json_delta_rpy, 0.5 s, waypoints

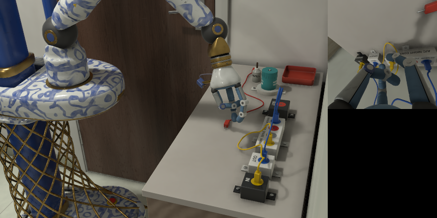R 638 -99 99, 28 -34 -90, 81 59 3, 28, tips 0 28 103, 16 9 147, -17 9 147. Base. Camera 796 -1103 712, -30 82 -49, 95 31 -6

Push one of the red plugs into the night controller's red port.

{"arm": {"position": {"x": -18.1, "y": 81.1, "z": -2.2}, "rotation": {"roll": -9.2, "pitch": 26.0, "yaw": 19.4}, "index": {"index_x": 0.3, "index_y": 0.2, "index_z": 0.1}, "middle": {"middle_x": -0.1, "middle_y": 0.1, "middle_z": 0.0}}}
